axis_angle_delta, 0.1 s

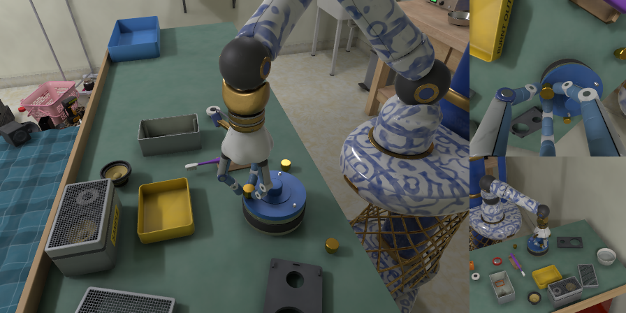R 528 78 973, 0 2 -100, -98 21 1, 21, tips 0 -19 147, 16 9 146, -16 9 146. Base. Camera 684 469 1413, -24 -72 -65, -94 35 -4

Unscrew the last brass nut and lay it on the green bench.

position: -0.1 -0.1 0.3; rotation: -0.03 0.01 -1.00 15.5; gripper: 2.3; thumb: 0.0 -0.1 0.0; index: 0.2 0.1 0.0; middle: 0.0 0.1 0.0
base: 0.0 0.0 0.0
